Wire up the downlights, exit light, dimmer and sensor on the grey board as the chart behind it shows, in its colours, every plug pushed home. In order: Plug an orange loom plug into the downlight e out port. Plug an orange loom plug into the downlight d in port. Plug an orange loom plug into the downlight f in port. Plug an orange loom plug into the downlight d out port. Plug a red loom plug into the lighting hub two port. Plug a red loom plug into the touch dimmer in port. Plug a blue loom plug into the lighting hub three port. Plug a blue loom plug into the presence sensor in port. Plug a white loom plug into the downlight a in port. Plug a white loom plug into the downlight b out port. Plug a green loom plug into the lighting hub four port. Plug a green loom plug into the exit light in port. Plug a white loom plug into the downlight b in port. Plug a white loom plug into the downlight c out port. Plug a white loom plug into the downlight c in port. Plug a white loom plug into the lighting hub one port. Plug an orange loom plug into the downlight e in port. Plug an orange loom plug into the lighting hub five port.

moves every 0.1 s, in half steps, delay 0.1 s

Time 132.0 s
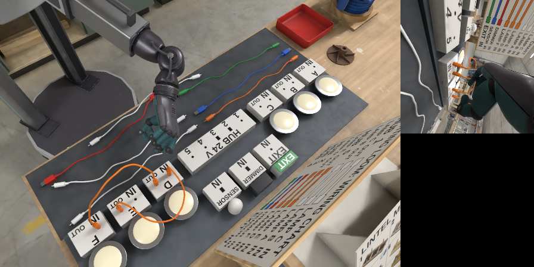C561 R464662332431546444564502423010t518527604i518569605m506536586r491532578l482532570e460628393

R467488536
R479492525
R491496511
hold
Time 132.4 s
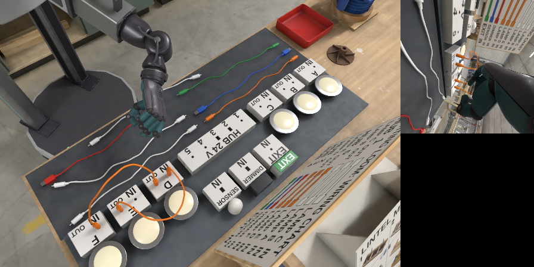C561 R457659341431546445563502423010t518527604i518569605m506536586r491532578l482532570e452625401

hold
hold
R500500500
B501503500
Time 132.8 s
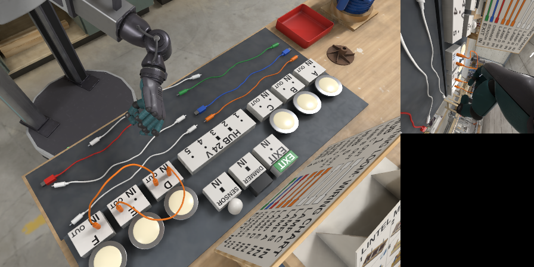C561 R457658341430546445563502422010t518527604i518569605m506536586r491532578l482532570e452625401

B504512500
B507525499
B511538499
B514548499
